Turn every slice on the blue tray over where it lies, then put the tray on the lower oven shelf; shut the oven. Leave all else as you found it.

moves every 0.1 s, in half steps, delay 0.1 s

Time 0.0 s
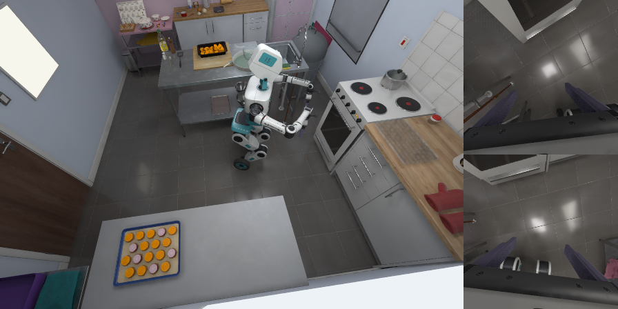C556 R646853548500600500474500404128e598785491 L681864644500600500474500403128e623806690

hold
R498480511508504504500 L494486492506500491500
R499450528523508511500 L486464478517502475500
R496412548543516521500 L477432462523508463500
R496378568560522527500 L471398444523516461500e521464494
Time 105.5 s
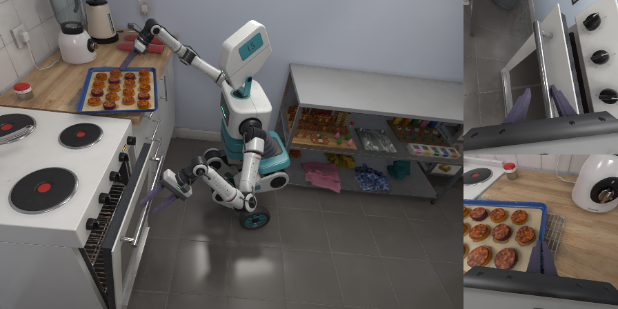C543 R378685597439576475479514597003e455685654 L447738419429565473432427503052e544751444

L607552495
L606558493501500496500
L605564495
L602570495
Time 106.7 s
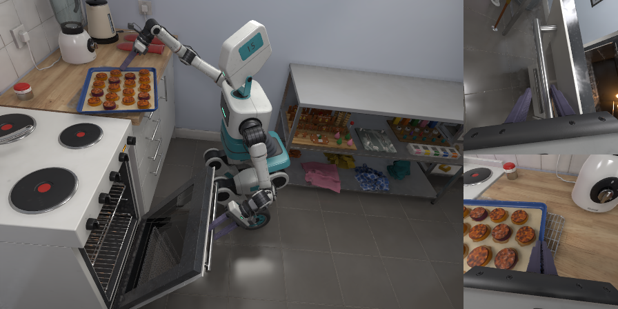C543 R378685597439576476479514597003e456685654 L509775417428564475433426502050e577781488

L571586497500500503500
L566588499501500504500
L562590497
L559590497500500503500
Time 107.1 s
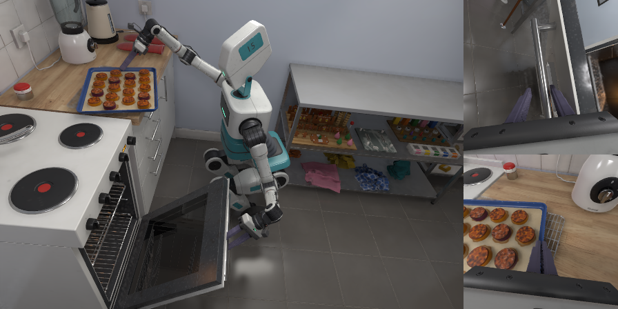C543 R378685597439576476479514597004e456685654 L524794416426563476435424503050e581782501

L561590499501500504500
L566576499500500506500
L581566496
L588566497500500494500e518490493
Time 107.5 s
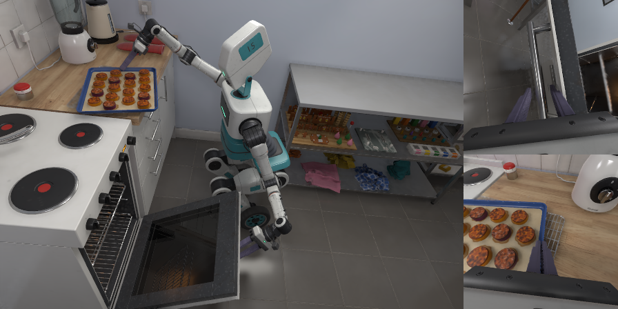C543 R378685597439576476479514597004e456685654 L538813416424560476438422502049e583782506

L586570496500500486500
L574582497500500480500
L562594497500500477500
L548600497499500476500
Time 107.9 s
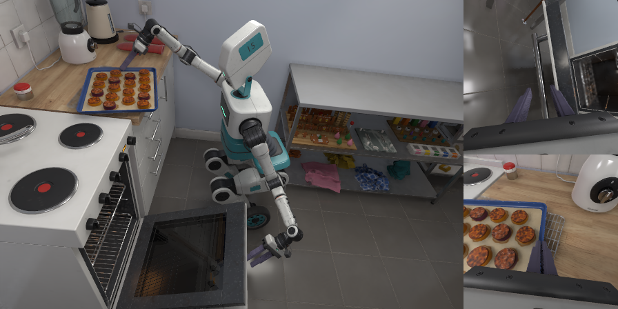C543 R378685597439576476479514597004e456685654 L556829415428566477432427502049e587779504

L540608500500500475500
L530610499500500477500
L524608499499500479500
L520604500499500479500
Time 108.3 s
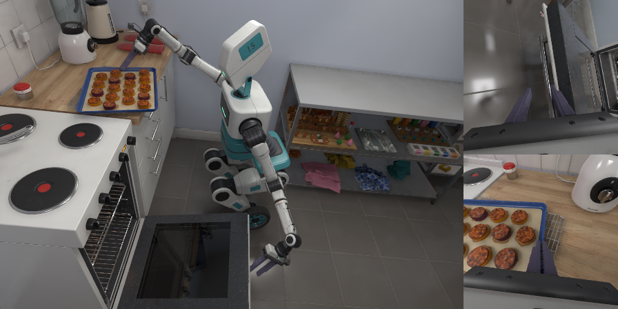C543 R378685597439576476479514597004e456685654 L565852415441577477420440503049e586779500

L514594500500500480500
L508576500500500486500
L506560500500500492500
L503540500500500494500
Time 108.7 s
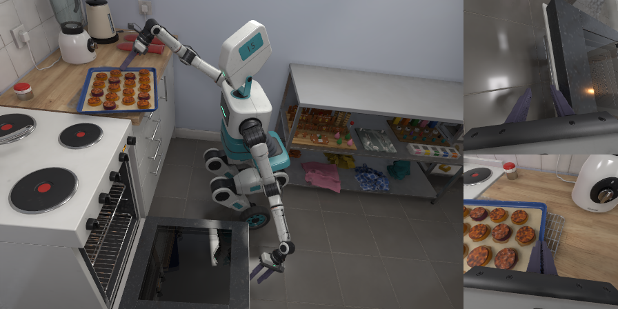C543 R378685597439576476479514597004e456685654 L568872415452584477413451503050e582780494

L501522501
L508494503
L518470510
L531446517
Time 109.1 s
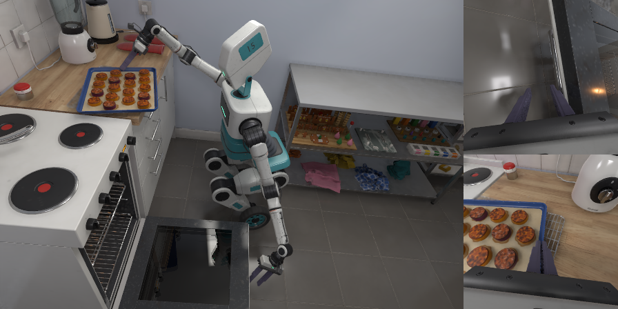C543 R378685597439576476479514597004e456685654 L569877415453585477412453503050e581780492

L535436518
L523456511
L507484504
hold
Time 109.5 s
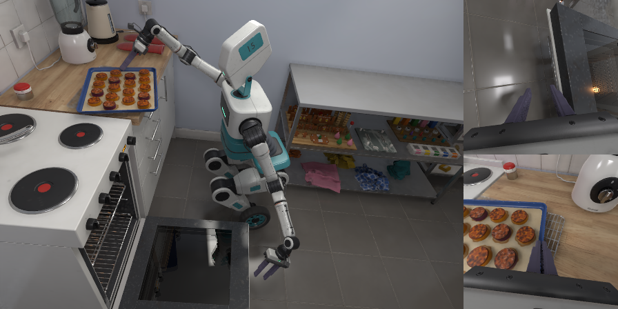C543 R378685597439576476479514597004e455685654 L576866418454586477411454503050e587779501

hold
L499474499500500500486e500502511
L496442499e507498524
L479416501506498497500e513494527
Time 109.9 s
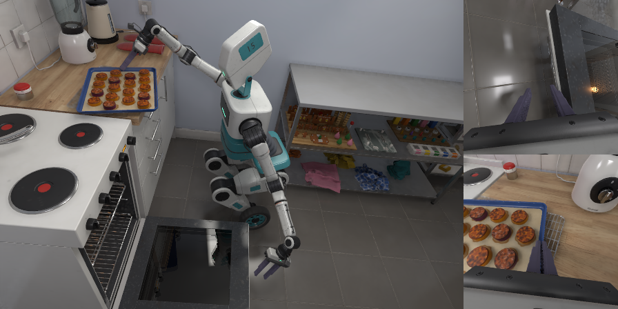C543 R378685597439576476479514597004e456685654 L575864418454586477412453503050e587779501

L456400498511498494500e513494516
L434398498517500492500
L419406498520500489500
L412412497523500489500
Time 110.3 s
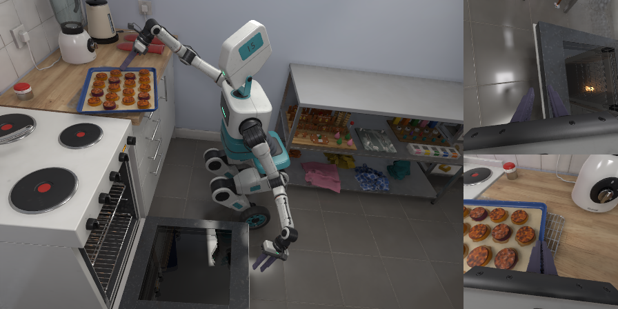C543 R378685597439576476479514597004e455685654 L567843418458589482410457499036e590778505

L409414497524500487500
L409412497524498487500
L411410498523498486500e492472404
L412412508520500486500e516446397
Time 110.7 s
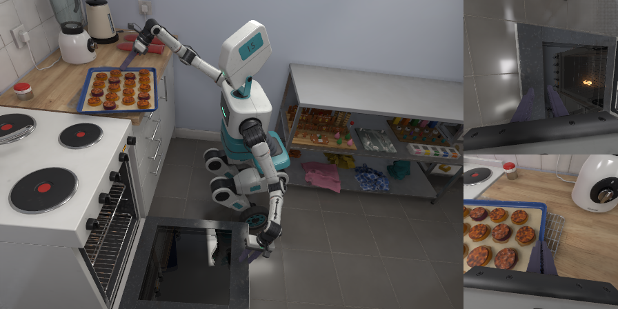C543 R378685597439576476479514597004e456685654 L548824418468595497406468491036e587777491

L416416527514502483500e530428400
L429426556507504479500e537422421
L440440582499506479500e538416436
L445462597490508482500e531424449
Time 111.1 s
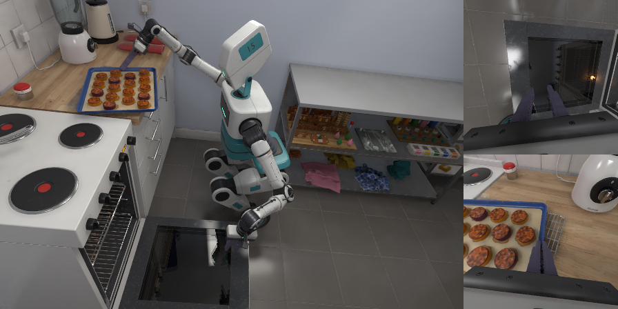C543 R378685597439576476479514597004e456685654 L531806423483598506402483489036e592763471

L436484600486510489500e503456460
L414508580489508503500e475492469
L390526553491504517500
L375538531493500527500
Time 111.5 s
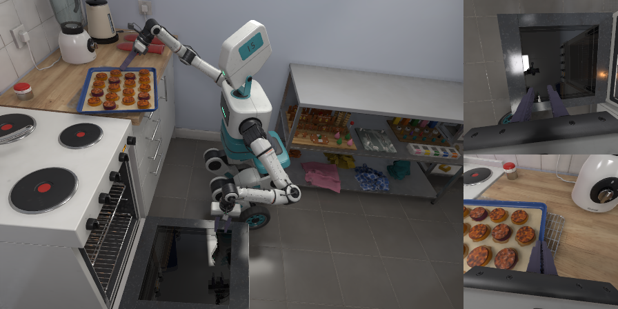C543 R378685597439576476479514597004e455685654 L516802443492600496400492496036e593753461

L370544517494498534500e453544504
L368546510494500537500e452552517
L367546508494500537500e450554524
L368544507493498535500
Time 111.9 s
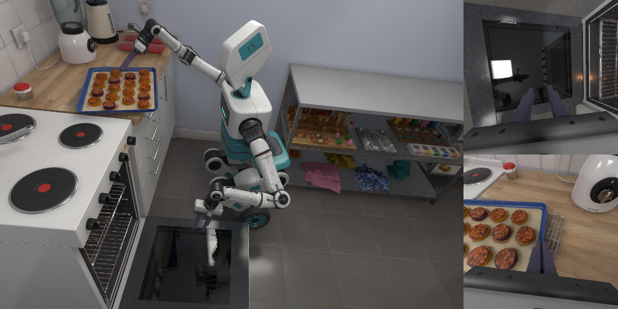C543 R378685597439576476479514597004e456685654 L489811448472596491404471496036e582760460

L368544507493498535500
L368544510494500537500
L370544508493500535500
L370542508493498535500
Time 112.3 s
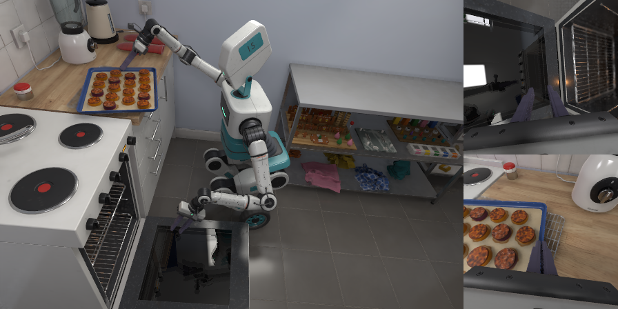C543 R378685597439576476479514597004e455685654 L461820449450585486414449497036e570772466

L370542508493498535500
L373542508493500535500
L374542510491500534500
L378540508493498533500
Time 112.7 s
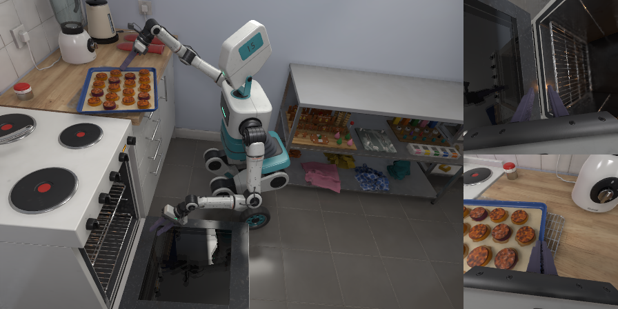C543 R378685597439576476479514597004e455685654 L434829451431570482429429499036e554781477

L390536508493498530500
L419526507494500523500
L449516508497500514500
L476508504499500507500
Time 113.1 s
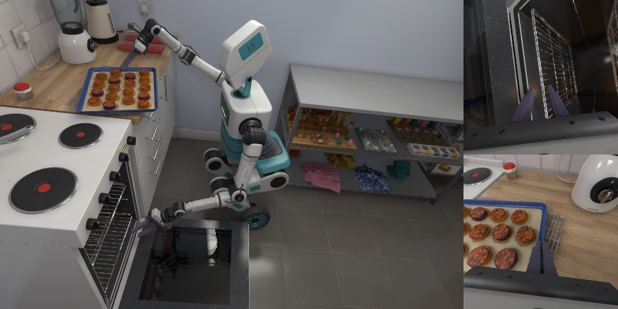C543 R378685597439576476479514597004e456685654 L411837452418554478445417501036e537783486

hold
hold
hold
L473518493
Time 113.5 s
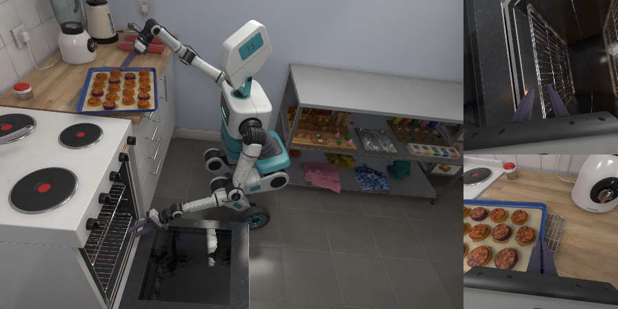C543 R378685597439576476479514597004e455685654 L408838453417551478448415502036e534783487

L449532486
L449528486
L465522490
L482512493
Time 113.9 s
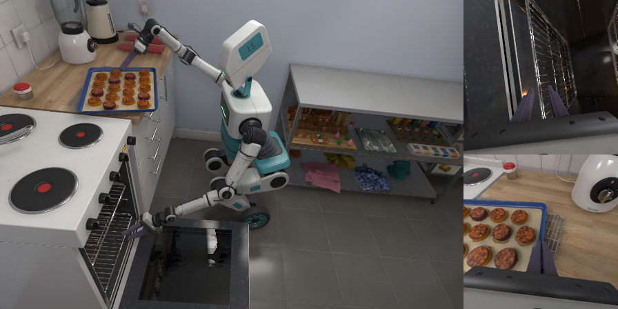C543 R378685597439576476479514597004e455685654 L399843450417551478448415502036e523779485

hold
hold
hold
L500500500500500500464
hold
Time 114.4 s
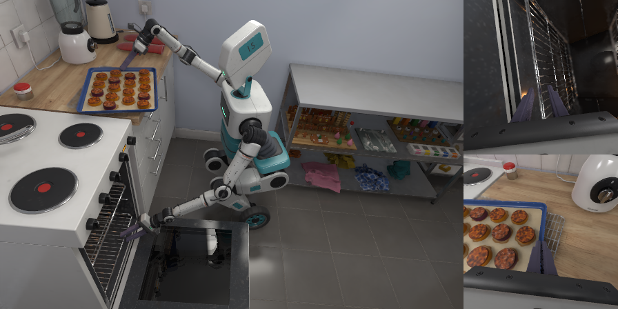C543 R378685597439576476479514597004e455685654 L397844450417551478448415502036e518777484

hold
hold
hold
hold
L506498500
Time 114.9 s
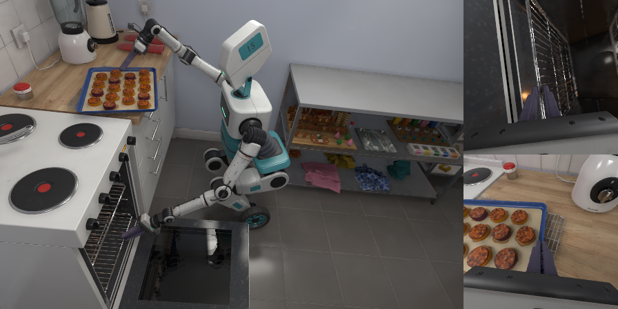C543 R378685597439576476479514597004e456685654 L398844450417551478448415502017e518777484

L520498500
L541498499
L564498499
L581498499
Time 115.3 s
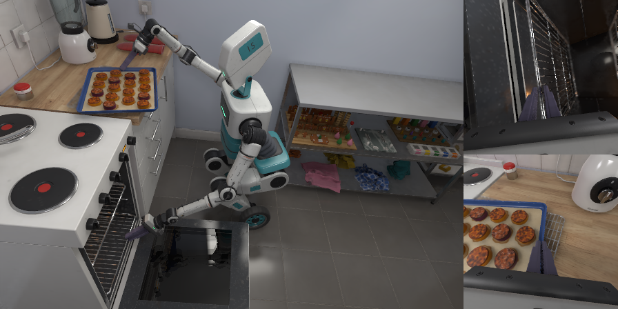C543 R378685597439576476479514597004e456685654 L404844450417551478448415502017e524779484

L586498499e595518496
L588498497e593510495
L588498497e589504496
L588498497e588500497
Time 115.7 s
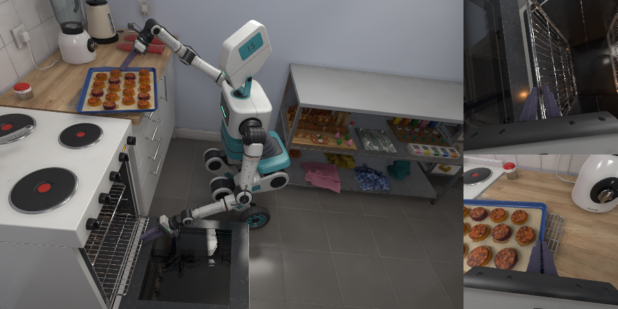C543 R378685597439576476479514597004e456685654 L423844449417551478448415502017e545783483

L585498497e585494497
L585498497e582488497
L588498497e581482499
L585498497e576480500
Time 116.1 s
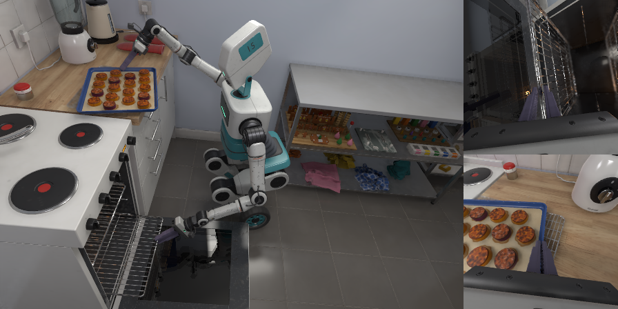C543 R378685597439576476479514597004e456685654 L442844449417551478448415502017e563782482

L579498497e568478500
L568498497e557478500
L554498497e544480499
L538498499e531486500
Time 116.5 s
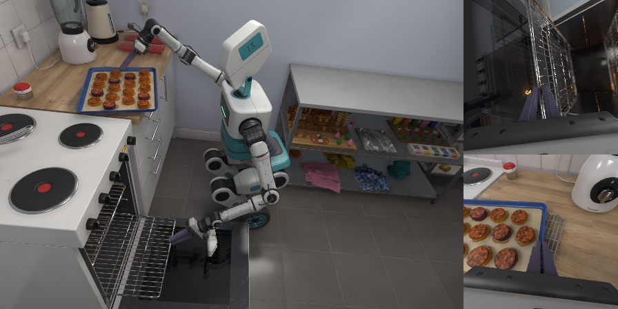C543 R378685597439576476479514597004e455685654 L459844448417551478448415502017e579777481

L524498499e520492500
L514498500e511496503
Le504498501
hold
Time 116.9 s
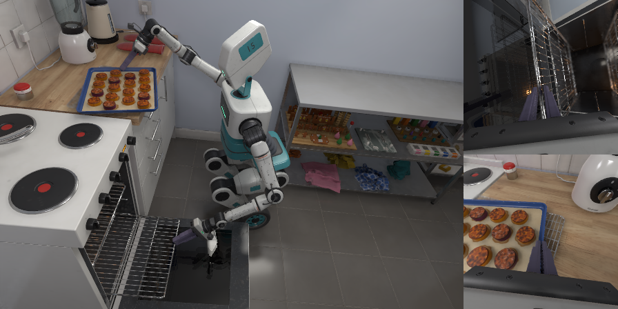C543 R378685597439576476479514597004e456685654 L463844448416550478448415502017e583775481

hold
L500500500500500500500
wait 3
L500500500500500500515
L500500500500500500512
hold
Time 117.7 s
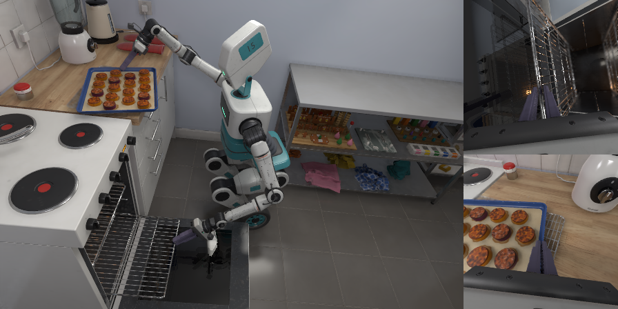C543 R378685597439576476479514597004e455685654 L463844448416550478448414502016e583775481

hold
L503500500
L514492503499500499500
L528482506
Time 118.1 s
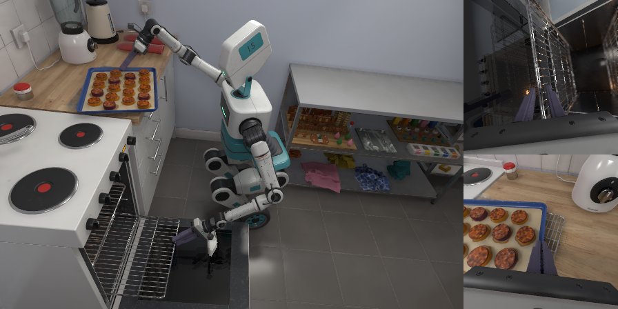C543 R378685597439576476479514597004e455685654 L463844448416550478448414502028e583775481

L533452507500498497500
L525418509500498494500
L506392506500498494500
L487380501500498492500
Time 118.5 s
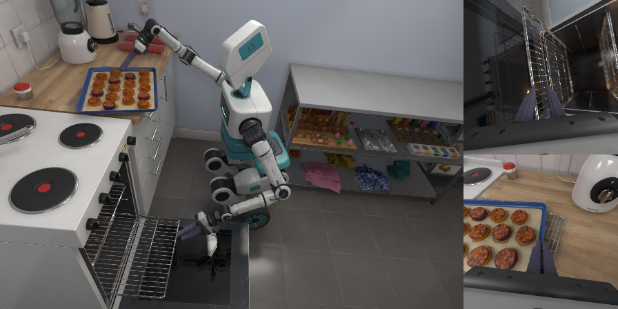C543 R378685597439576476479514597004e455685654 L469831450418553477445416502028e592771484

L476376499500498492500e493494479
L472376497500498492500e477496460
L472378497500498492500e463500449
L472378497500498492500e449498438
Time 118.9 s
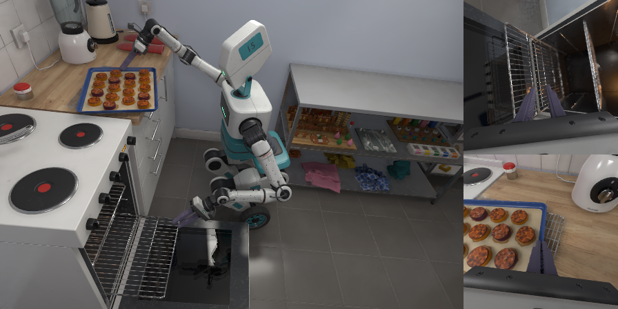C543 R378685597439576476479514597004e455685654 L464804449422558476440420501028e591770481

L472378500500498492500e435490426
L472378503500500492500e422480416
L476378510500506492500e420466414
L477378520501512493500e422450414
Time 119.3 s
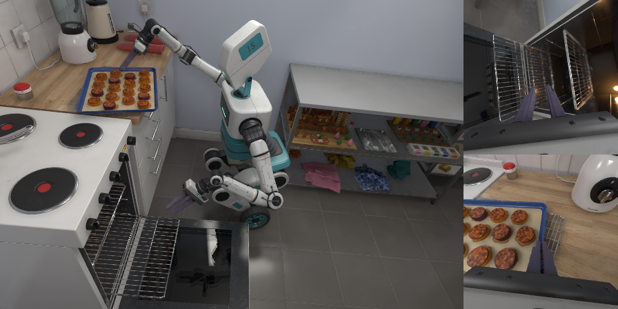C543 R378685597439576476479514597004e455685654 L458777450426563476435424501028e578768465

L482378532501520496500e431440422
L486382545501528499500e439434433
L489384559504536501500e448432442
L491386568506540503500
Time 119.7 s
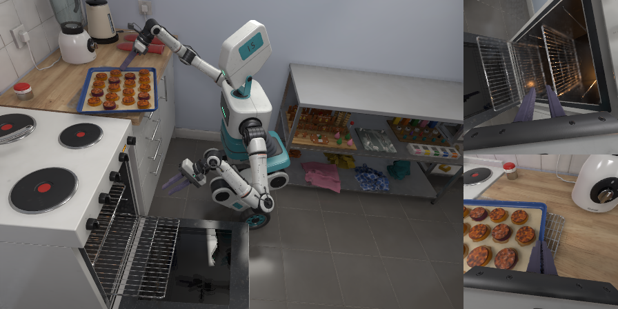C543 R378685597439576476479514597004e455685654 L454750458425565489434426511028e562755448

L493386572506544503500
L494388574506546503500
L494406562504538504500
L496430547503528503500e499420479
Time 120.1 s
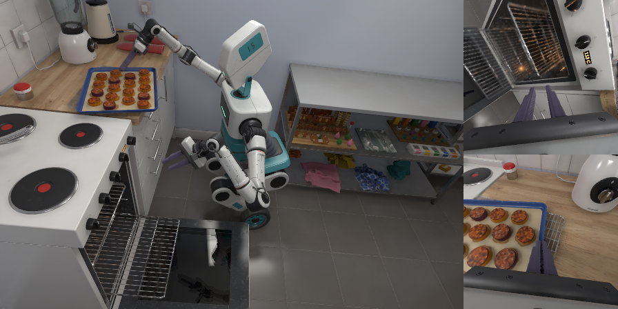C543 R378685597439576476479514597004e456685654 L454726473425565514441425528028e553736437

L493444538503524503500
L491446534503522503500
L489446531501520504500
L483448531497520503500
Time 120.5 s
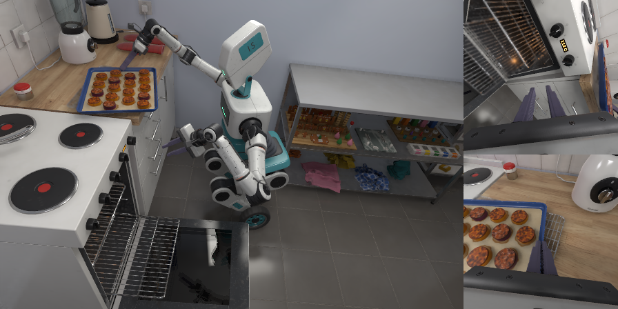C543 R378685597439576476479514597004e455685654 L453714481428564527447424537028e551721434

L479450532493518501500
L477450531490518501500
L467446530486518503500
L443436534475520503500
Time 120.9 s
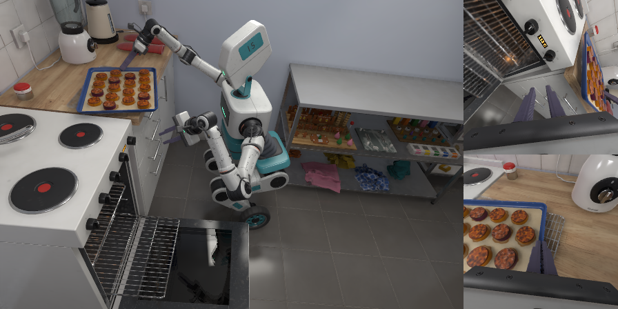C543 R378685597439576476479514597004e455685654 L448703488432565533454426549028e532720436

Re501498501 L421428539463522503500e378418553
L407430537455520503500e404392559
L400432529452516506500e426388565
L395434528449516508500e432398579
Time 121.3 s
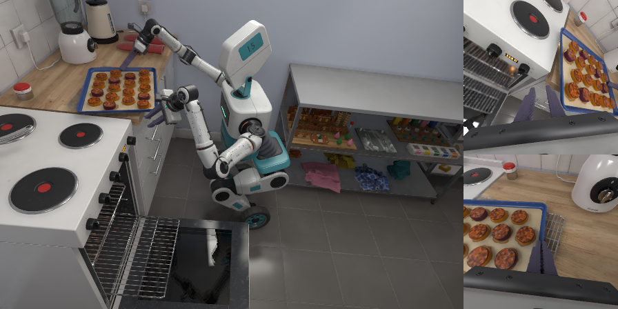C543 R378685597439576476479514597004e456685654 L430688496436573524464444575028e507703447

L395438528449516508500e438410590
L397452527450514507500
L414472521459512507500
L449504511476508507500
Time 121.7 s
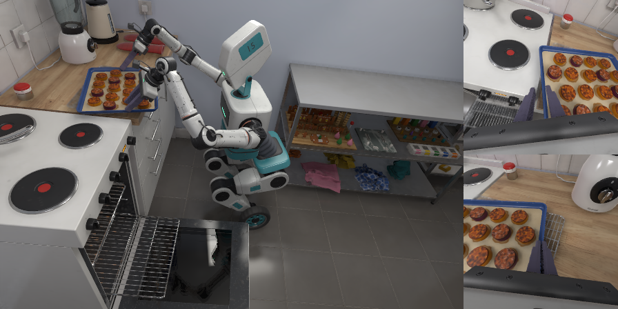C543 R378685597439576476479514597004e456685654 L409677502436577504476474594028e494682466

L479520501492502506500
L493518496
hold
hold
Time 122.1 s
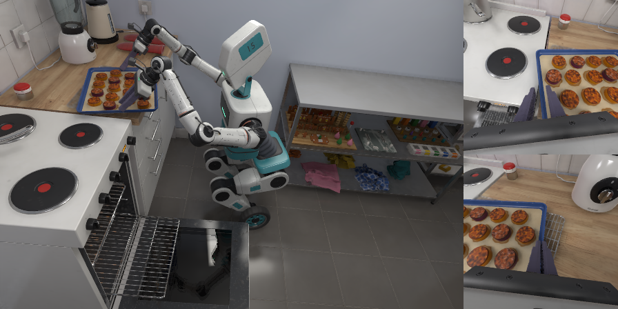C543 R378685597439576476479514597004e456685654 L404679503434575500478481596028e491681471

hold
L500502500500500500493
L496504501
L484518501
L473532501
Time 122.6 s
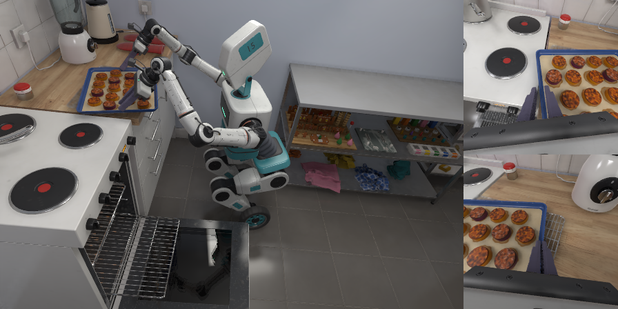C543 R378685597439576476479514597004e456685654 L403680503434575500478481596021e491682470

L473530499
L482522499
L492510500
hold
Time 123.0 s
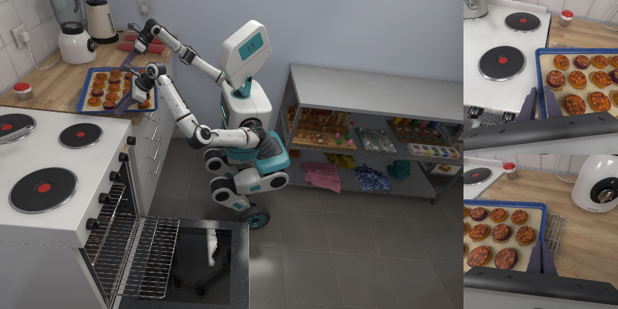C543 R378685597439576476479514597004e456685654 L399686503434575500478481596021e489685471

hold
hold
L500500500500500500479
hold
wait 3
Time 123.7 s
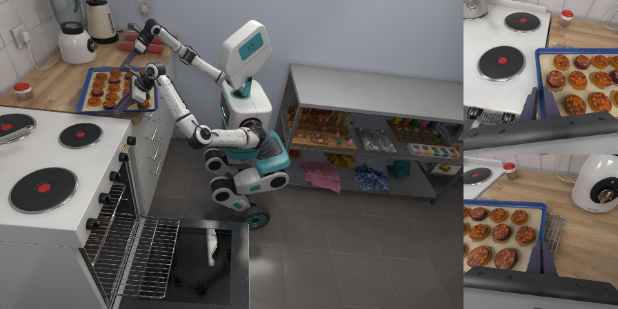C543 R378685597439576476479514597004e456685654 L398686503434575500478481596005e489685471

hold
R500494500 L501494499
R500486500 L501488499
R503468497 L501470496
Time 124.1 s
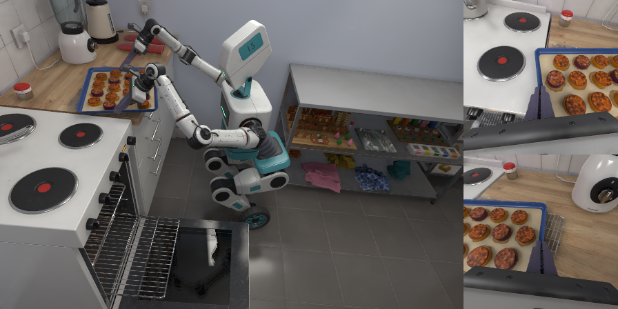C543 R377685597439576476479514597004e456685654 L398686503434575500478481596003e489685471

R506446492 L506446492
R510444476 L511440475
R517460452 L519454451
R519478442 L517472441
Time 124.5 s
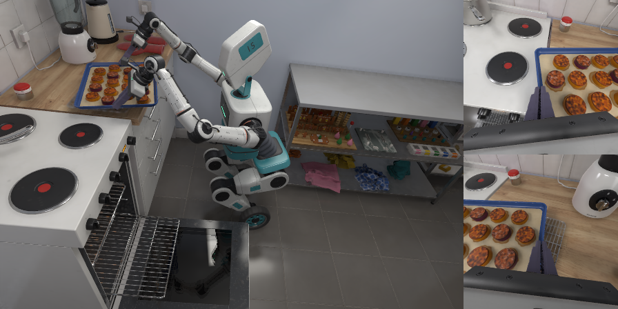C543 R379676593440576476479514597003e456679648 L399677499434575500478481596003e489680474

R514486455 L514484452
R509490477 L510490476
R504494493 L506494492
R503496500
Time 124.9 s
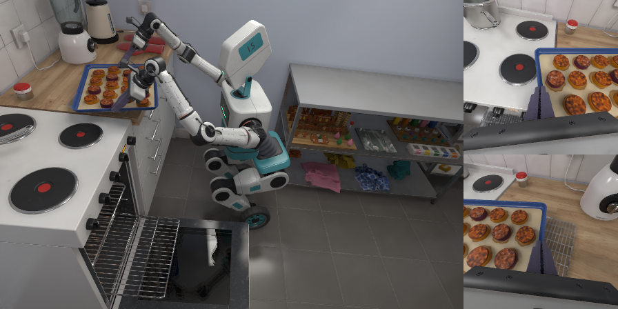C543 R381674584440576476479514597004e456676642 L402675490434575500479481596003e492680470

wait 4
L504492501
Le504496499
hold
hold
